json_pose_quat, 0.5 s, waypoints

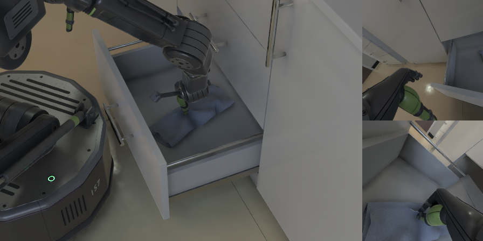R 368 -344 133, 6 -2 -100, 82 57 4, 0, tips 15 40 125, 16 54 126, 6 45 63, -10 43 56, -22 42 51. L 358 -34 394, 0 0 -100, -100 0 0, 96, tips 15 12 123, 21 -106 124, 4 -106 125, -13 -107 122, -28 -104 102. Camera -762 -859 1420, 62 29 -73, 41 -91 -2
{"right": {"position": [0.368, -0.344, 0.133], "rotation": [0.031, 0.463, 0.886, 0.006], "gripper": 0.000, "thumb": [0.015, 0.040, 0.125], "index": [0.016, 0.054, 0.126], "middle": [0.006, 0.045, 0.063], "ring": [-0.010, 0.043, 0.056], "little": [-0.022, 0.042, 0.051]}, "left": {"position": [0.358, -0.034, 0.394], "rotation": [0.001, -0.707, 0.707, 0.000], "gripper": 0.096, "thumb": [0.015, 0.012, 0.123], "index": [0.021, -0.106, 0.124], "middle": [0.004, -0.106, 0.125], "ring": [-0.013, -0.107, 0.122], "little": [-0.028, -0.104, 0.102]}}

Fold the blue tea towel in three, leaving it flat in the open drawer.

{"right": {"position": [0.369, -0.341, 0.124], "rotation": [0.044, 0.463, 0.884, 0.036], "thumb": [0.017, 0.062, 0.117], "index": [0.020, 0.033, 0.117], "little": [-0.021, 0.042, 0.051]}}
